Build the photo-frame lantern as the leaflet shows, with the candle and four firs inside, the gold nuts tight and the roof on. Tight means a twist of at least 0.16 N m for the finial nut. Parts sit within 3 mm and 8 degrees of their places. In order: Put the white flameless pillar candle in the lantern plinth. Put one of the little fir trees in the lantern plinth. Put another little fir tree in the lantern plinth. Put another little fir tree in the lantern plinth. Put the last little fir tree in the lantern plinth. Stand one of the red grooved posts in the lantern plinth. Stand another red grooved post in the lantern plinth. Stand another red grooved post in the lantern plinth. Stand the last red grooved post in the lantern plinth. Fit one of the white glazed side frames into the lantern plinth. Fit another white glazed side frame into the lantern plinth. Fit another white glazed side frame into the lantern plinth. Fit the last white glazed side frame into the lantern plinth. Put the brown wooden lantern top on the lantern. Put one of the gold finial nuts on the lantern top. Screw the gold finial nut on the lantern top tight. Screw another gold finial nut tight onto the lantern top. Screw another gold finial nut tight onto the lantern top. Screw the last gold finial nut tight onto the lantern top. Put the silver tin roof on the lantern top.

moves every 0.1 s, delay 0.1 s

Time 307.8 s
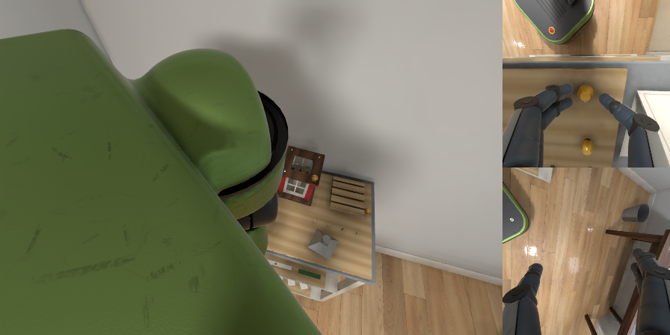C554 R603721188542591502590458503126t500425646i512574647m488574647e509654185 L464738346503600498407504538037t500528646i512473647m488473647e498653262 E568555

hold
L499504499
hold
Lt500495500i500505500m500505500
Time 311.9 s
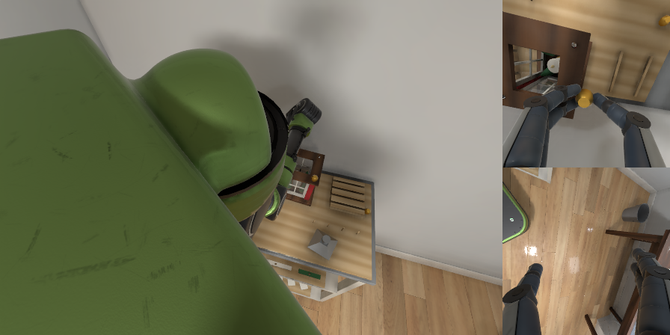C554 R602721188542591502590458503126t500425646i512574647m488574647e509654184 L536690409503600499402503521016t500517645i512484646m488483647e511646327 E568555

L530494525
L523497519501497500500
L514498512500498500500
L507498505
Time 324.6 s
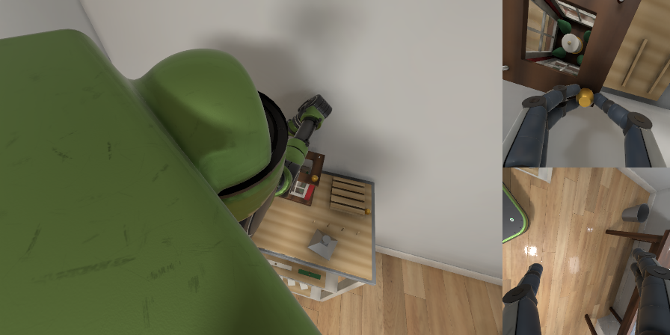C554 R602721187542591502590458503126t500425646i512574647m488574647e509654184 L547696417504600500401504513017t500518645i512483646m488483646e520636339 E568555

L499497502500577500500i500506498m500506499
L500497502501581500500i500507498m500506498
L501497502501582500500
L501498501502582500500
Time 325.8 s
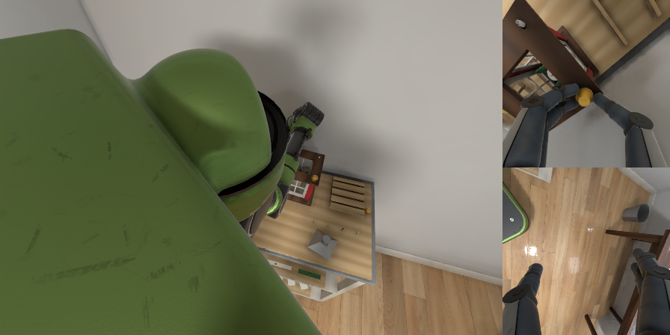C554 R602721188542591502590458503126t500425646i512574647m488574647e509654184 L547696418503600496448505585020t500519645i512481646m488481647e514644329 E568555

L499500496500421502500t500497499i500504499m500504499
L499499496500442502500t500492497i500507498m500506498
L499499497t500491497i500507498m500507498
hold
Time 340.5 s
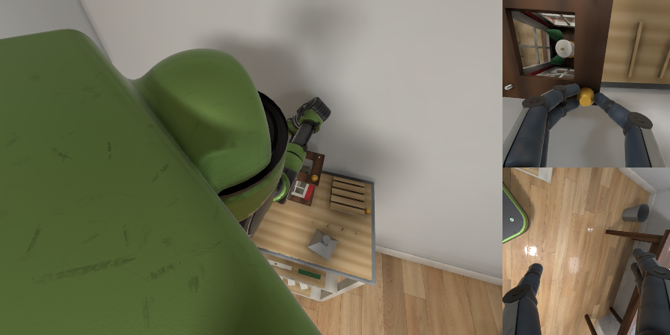C554 R602721188542591502590458503126t500425646i512574647m488574647e509654184 L547696418505600500404505526019t500519646i512482647m488483646e518639336 E568555

L498498498499511501500t500491497i500506498m500506498
L497496499500544500500t500493498i500505499m500505499
L497496500500566500500
L498496501501577500500t500492497i500506498m500506498
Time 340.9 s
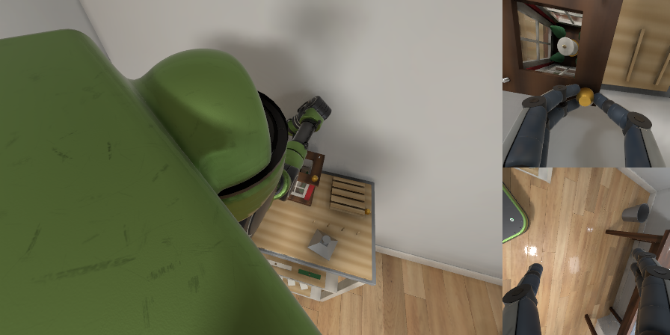C554 R602721187542591502590458503126t500425646i512574647m488574647e509653184 L546697417505600499406505534017t500518645i512482646m488484646e519637337 E568555

L499497502501581501500
L500497502502583500500
L501498500502583500500t500493498
L501498499503574499500t500495498i500505498m500505498
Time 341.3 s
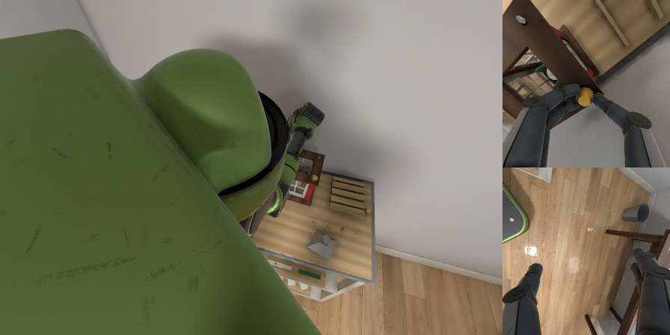C554 R602721187542591502590458503126t500425646i512574647m488574647e508654184 L547696418502600495465506594016t500517645i512482646m488484646e513644329 E568555

L500498500503533500500t500498500i500502500m500502500
L499497501502485500500t500501500i500499500m500499500
L498497501501446500500t500502500i500497500m500497500
L497497500501427500500t500500499i500500499m500500499
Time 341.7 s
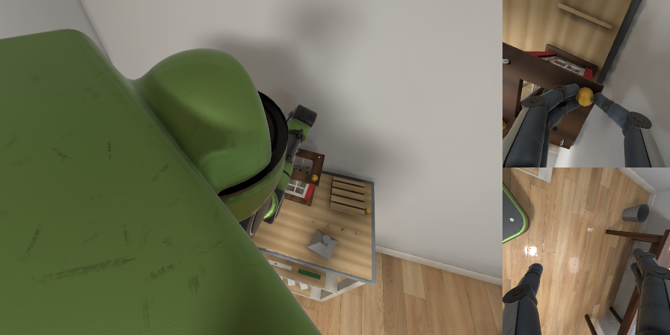C554 R602721188542591502590457503126t500425646i512574647m488574647e509654185 L547696418500600495495505600019t500519645i512481647m488483647e510647325 E568555

L497498499501421500500t500501500i500499500m500500499
L496498498501419501500t500497500i500504500m500504500
L498499497501418501500t500501500i500500501m500500501
L499500496500422502500t500497499i500502499m500502499
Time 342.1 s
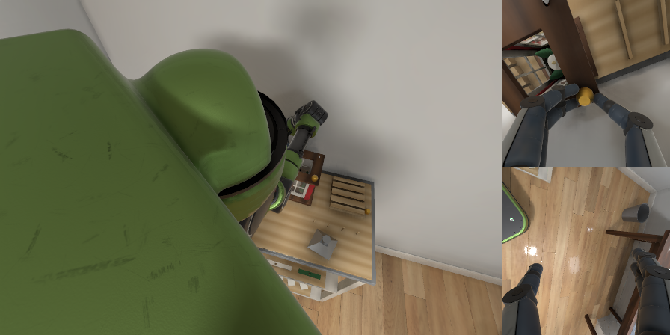C554 R602721188542591502590458503126t500425646i512574647m488574647e509654184 L547696418505600497423505563020t500519645i512481646m488482646e515642331 E568555

L499500496500443502500t500494498i500504498m500505498
L499499497499471502500t500492498i500505498
L498497498500511501500i500505499m500505499
L497496499500544500500m500506499
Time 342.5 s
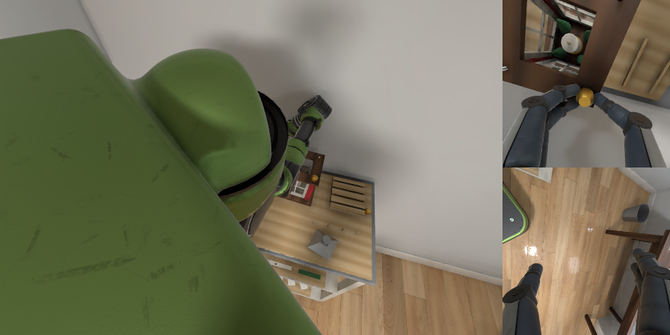C554 R602721187542591502590458503126t500425646i512574647m488574647e509654184 L547697417504600500401504511017t500518645i512483646m488483646e520635339 E568555

L498496500500567500500t500493498
L499497501500577500500i500506498m500506498
L500497502501581500500
L501497502501582500500
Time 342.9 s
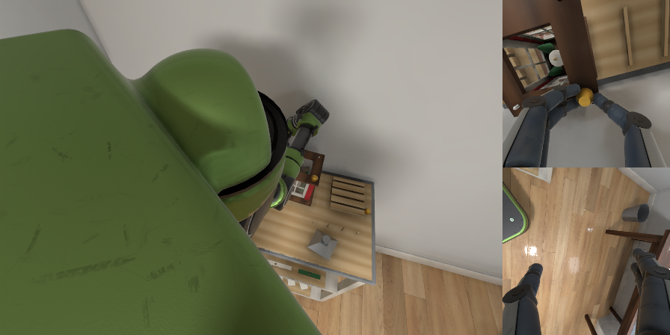C554 R602721187542591502590458503126t500425646i512574647m488574647e509654184 L546696418503600496428505570017t500517645i512483646m488484646e516641333 E568555

L501498501502582500500
L502498500502574499500t500495498i500504498m500505498
L501498500503533499500t500498500i500501500m500502500
L499497501502485499500t500501500i500499500m500499500
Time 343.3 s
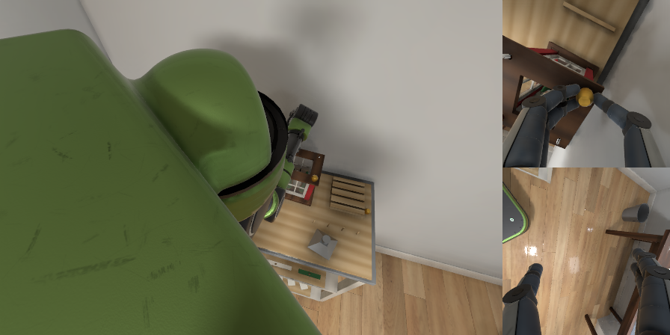C554 R602721188542591502590458503126t500425646i512574647m488574647e509654184 L547697418500600495504505600017t500517645i512483646m488484646e510646326 E568555

L498497500501446500500t500502500i500498500m500498500
L497497500501427500500t500500499i500500499m500500499
L497498499501421501500t500501500i500499500m500500499
L497498498501419501500m500504500
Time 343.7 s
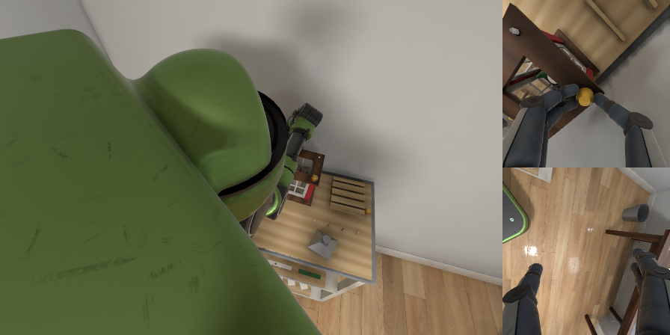C554 R602721188542591502590458503126t500425646i512574647m488574647e509654185 L547696418503600496457505590020t500519645i512481646m488482646e512645328 E568555

L498499497501418501500t500500501m500501500
L499500496500422501500t500496499i500503499m500504499
L499500496500443502500t500493497i500506498m500505498
L499499497499467502500t500492497
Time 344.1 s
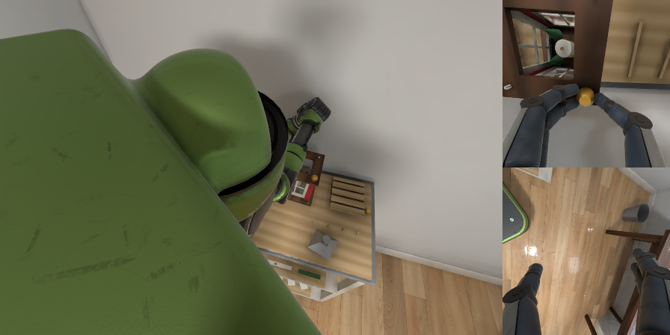C554 R602721188542591502590458503126t500425646i512574647m488574647e509654184 L547697418505600500404505526020t500519645i512481646m488483646e518638336 E568555

Li500505499m500505498
Lt500496499i500502500m500504499
L500499498
hold
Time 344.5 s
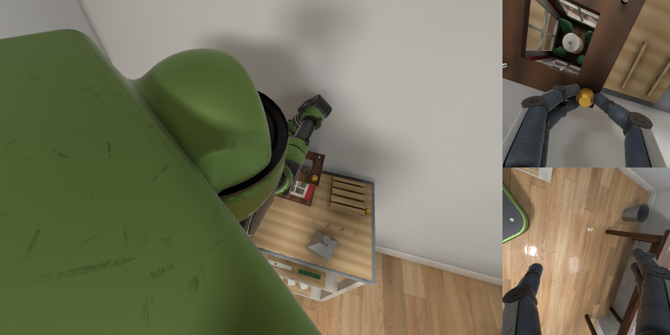C554 R602721187542591502590458503126t500425646i512574647m488574647e509654184 L547697417503600500400503507018t500518645i512483646m488484646e521635340 E568555

hold
hold
L498498499500524499500
L497497500500549499500
L497497501501570499500
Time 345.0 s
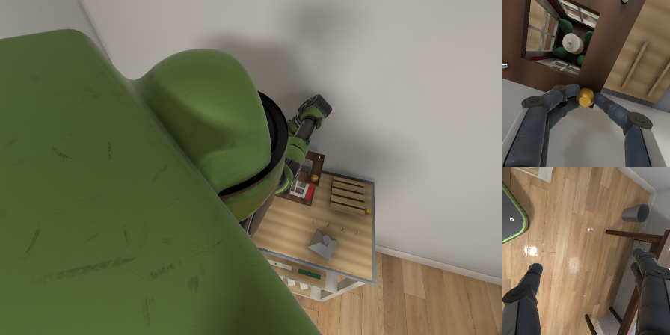C554 R602721187542591502590458503126t500425646i512574647m488574647e509654184 L547697417504600499401504511018t500518645i512483646m488484646e521635340 E568555

L498497502501578500500t500495499i500503499
L500497502502581500500t500494498i500505498m500505498
L501497502502581500500t500493498m500506498
L502498501502582500500
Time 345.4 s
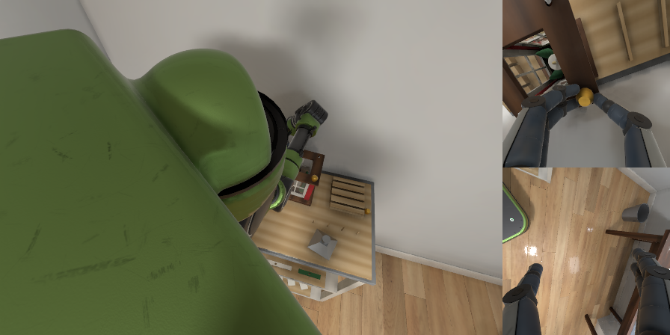C554 R602721188542591502590458503126t500425646i512574647m488574647e509654184 L546697418503600495437506577018t500518645i512482646m488483646e515643331 E568555

L502498500503574499500t500495499i500504499m500505499
L501498500503533499500t500498500i500501500m500502500
L499497501502485499500t500501500i500499500m500499500
L498497500501445500500t500502500i500498500m500498500
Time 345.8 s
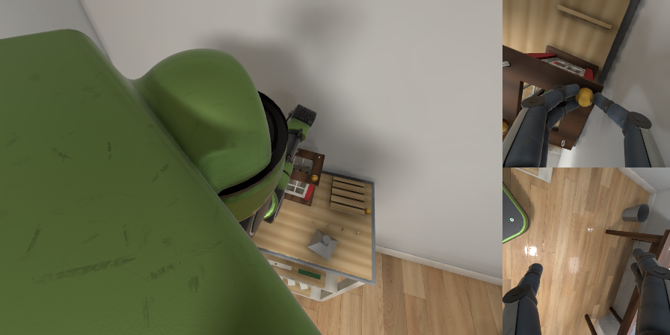C554 R602721188542591502590457503126t500425646i512574647m488574647e509654184 L547697418500600495509505599018t500518645i512482646m488483646e509647325 E568555

L498498500500427500500t500500499i500501500m500501500
L498498499501420501500t500501500i500499500m500500499
L497498498501418501500i500503501m500504500
L498499497501417501500t500501501i500499500m500505500
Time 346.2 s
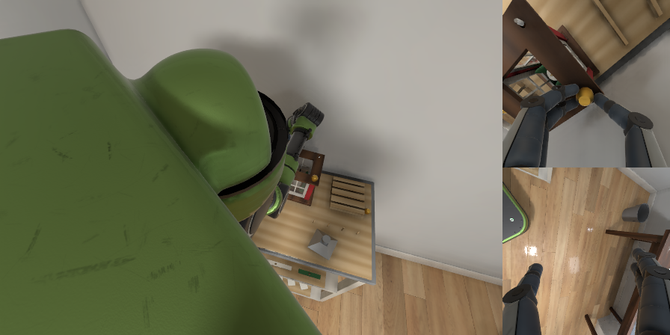C554 R602721188542591502590458503126t500425646i512574647m488574647e509654184 L547696418503600496448505585020t500519645i512481646m488482647e514644329 E568555

L499500496501421502500i500501500m500501500
L499500496500443502500t500496499i500502499m500501499
L498499497499471502500t500492497i500505498m500504498
L497497498499511501500t500491497i500506498m500505498
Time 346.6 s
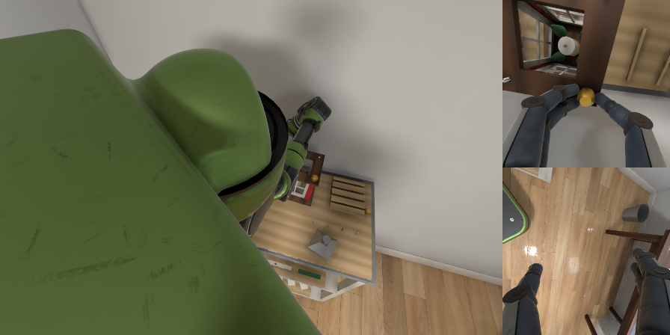C554 R602721188542591502590458503126t500425646i512574647m488574647e509654184 L547697418505600500402504518021t500521646i512482646m488484647e520636338 E568555

L497496500500544500500t500493498
L498496501500567500500
L499496502501577500500m500506498
L500496502501581500500
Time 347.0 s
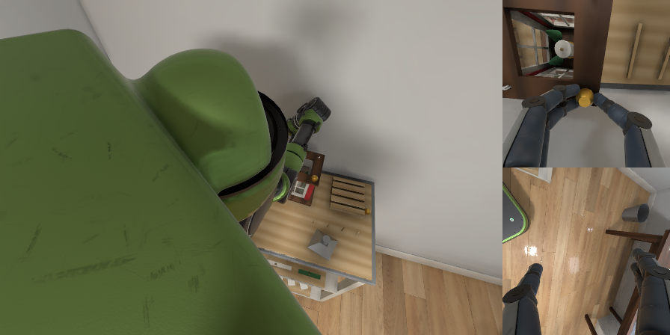C554 R602721187542591502590458503126t500425646i512574647m488574647e508654184 L546697417504600498410505544018t500518645i512483646m488484646e518639335 E568555

L501497502502581500500t500493498i500506499m500507498
L501498500502582500500
L502499498502578499500i500506498
L501499498502557499500
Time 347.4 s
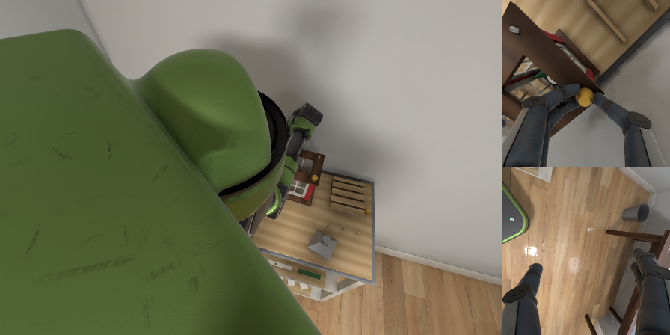C554 R602721188542591502590458503126t500425646i512574647m488574647e509654184 L547697418501600495476505597017t500518645i512483646m488484646e512646327 E568555

L500499498502533499500
hold
hold
L500499499
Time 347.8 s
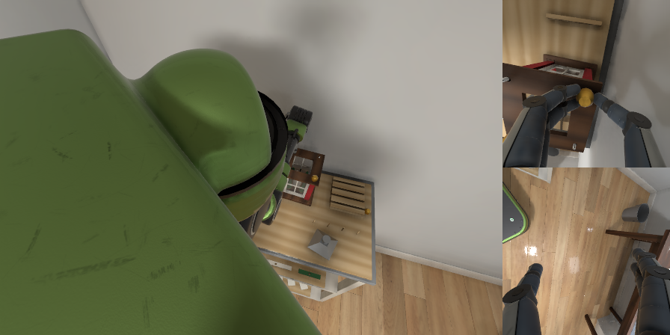C554 R602721188542591502590458503126t500425646i512574647m488574647e509654184 L547697418499600496525504597017t500518645i512483646m488484646e508648324 E568555

hold
Lt500497499i500503499m500503499
Lt500501500i500501500m500501500
Lt500502500i500499500m500498500
Lt500503500i500497500m500497500
Lt500504500i500496500m500496500
Lt500507500i500492500m500491500
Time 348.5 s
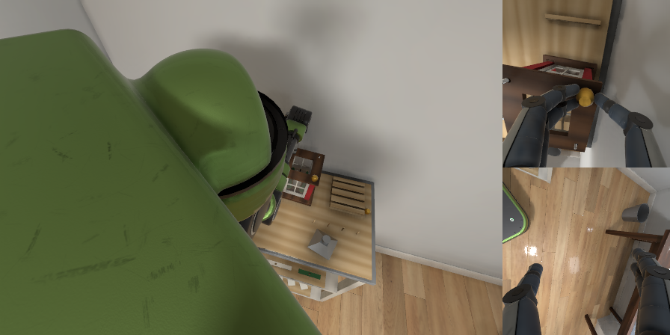C554 R602721188542591502590458503126t500425646i512574647m488574647e509654185 L547697418499600496526504597021t500520645i512481646m488482647e508648324 E568555

hold
Li500496500
Li500498500m500498500
hold
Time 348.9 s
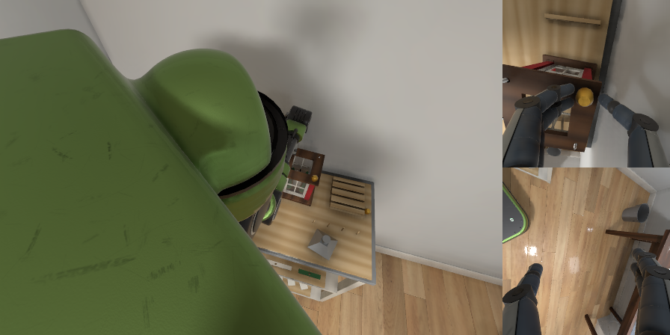C554 R602721188542591502590458503126t500425646i512574647m488574647e509654184 L547697418499600496526504597035t500527645i512474646m488474647e508648324 E568555

L499498499500490499500
L498498500500471500500
L497497500500453500500
L497498500500441500500
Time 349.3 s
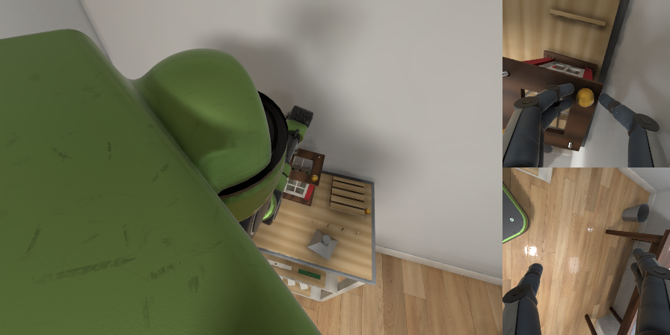C554 R602721188542591502590458503126t500425646i512574647m488574647e509654184 L547697418500600496511504599036t500527645i512474646m488474647e509648324 E568555

L497498499501436500500
L498498498501435500500
L498498497501434501500
L498498497500434501500
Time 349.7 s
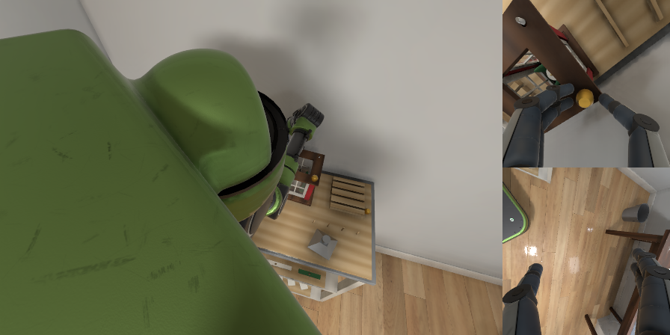C554 R602721188542591502590458503126t500425646i512574647m488574647e509654184 L546697418503600497446505584036t500527645i512474646m488474647e513645328 E568555

L499499497500434501500
L501499497500435501500
L501499497500446501500t500495500i500505500m500505500
L501499498500464501500
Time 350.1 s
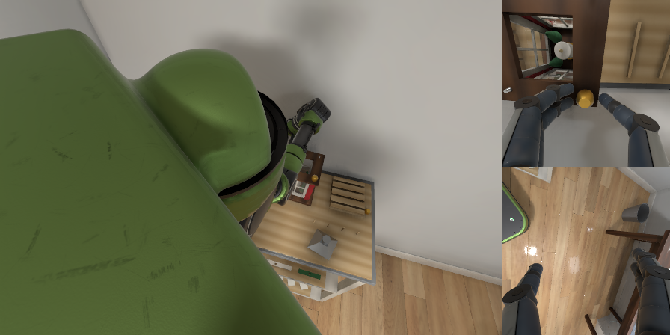C554 R602721188542591502590458503126t500425646i512574647m488574647e509654184 L547697417504600499404504529036t500527645i512474646m488474647e518639336 E568555

Lm500505500
Lt500495500i500505500m500505500
Lt500495500i500505500m500505500
Lm500505500
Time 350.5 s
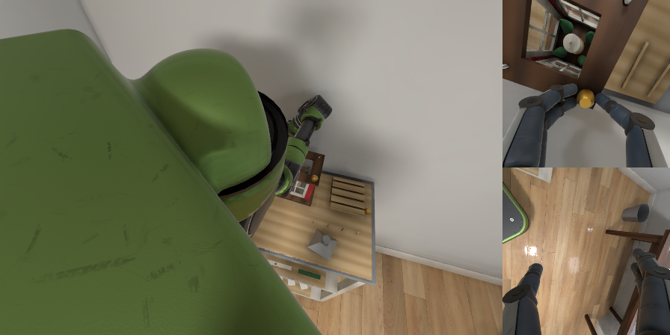C554 R602721188542591502590458503126t500425646i512574647m488574647e509654184 L547697417504600501400504506024t500521645i512480646m488480647e520635340 E568555

Lt500500501i500505500m500505500
Lt500501500i500505500m500501500
L499499499500510500500
L497498499500528500500t500498499i500500499m500502499
